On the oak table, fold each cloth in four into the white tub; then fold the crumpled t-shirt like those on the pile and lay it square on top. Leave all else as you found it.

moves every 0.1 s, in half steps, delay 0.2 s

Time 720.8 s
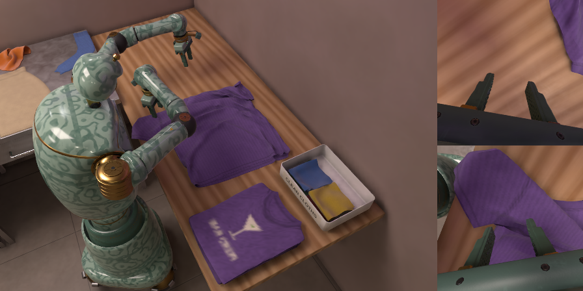C550 R425772528504600508533491594051e463726463 L456772615514599495468500405051e382722590

B504489429
B504488425
B504488421
B504488418
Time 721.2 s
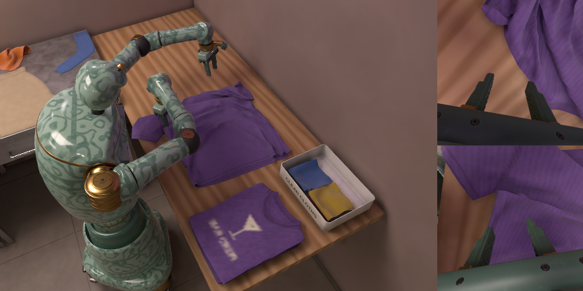C550 R441772513505600507550491586051e467726442 L488772593513599493451500413051e410722582

B505488418
B505488419
B504488422
B504489427
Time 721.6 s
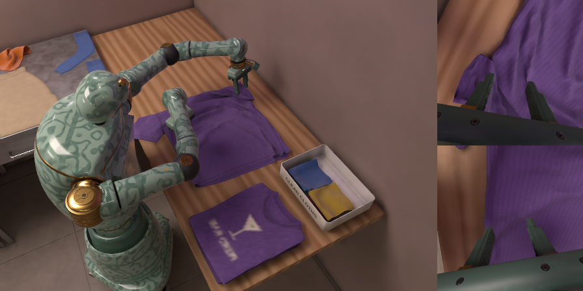C550 R458772490506600506569491572051e466726416 L522771557510599490432500427051e444722564

B504490434
B503491440
B503492449
B502494459
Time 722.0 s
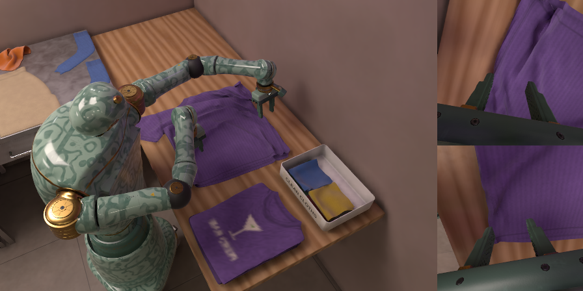C550 R468772466508600505582491556051e461726392 L545771518508599489418500443051e471722542

B502496470
B501497481
hold
hold
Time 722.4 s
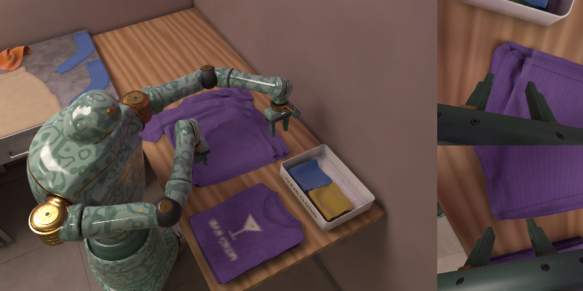C550 R471772451508600504589491545051e455726378 L554771493507599488411500454051e483722526

hold
hold
hold
hold
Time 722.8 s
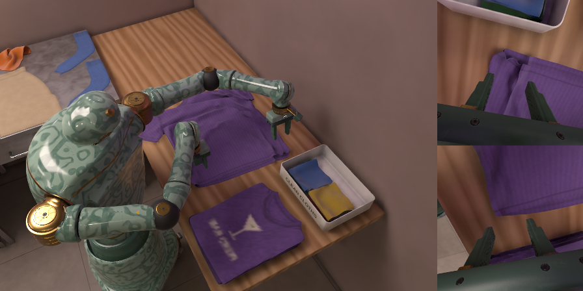C550 R472772449508600503589491544051e454726377 L555771490507599487411500455051e485722524

hold
R495522504510498510500 L506520502502500501497
R489544505520498517497 L516542501505500503500
R490556503525496520500 L523556502506498502500
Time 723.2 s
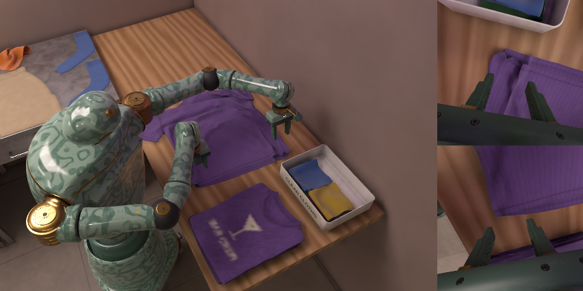C550 R472772449508600503589491544051e454726377 L555771490507599487411500455051e485722524

R490552503527496521500 L522554503506498502500
R488550506526496523500 L518550505506498502500
R488550506523498519500 L518550503506500502500
R492538504515498510500 L512540501504500501497
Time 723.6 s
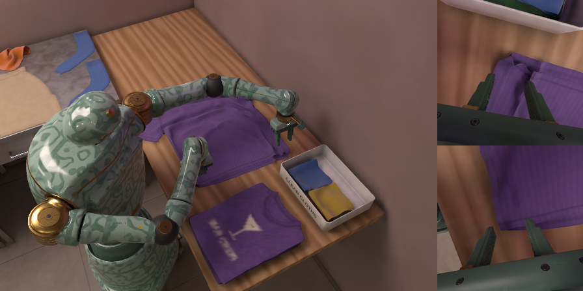C550 R469783451492597522589497545048e452740372 L560783491504600491411499454048e488726518

R497528500 L504528501
R498522503502500501500 L500520500
R498522503 L500522500
R499522502 L500524500
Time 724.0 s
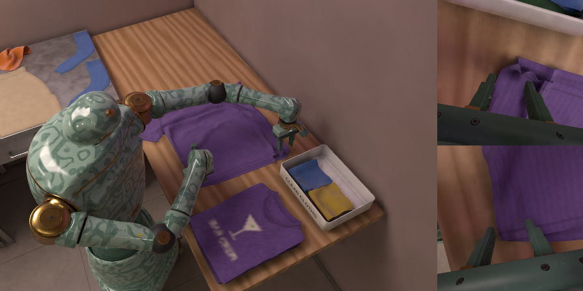C550 R468791452485594530589500546048e448750369 L562791491503600494411500454045e490730513

R499518502 L500520500
R497512500 L498512499
R497504500
hold
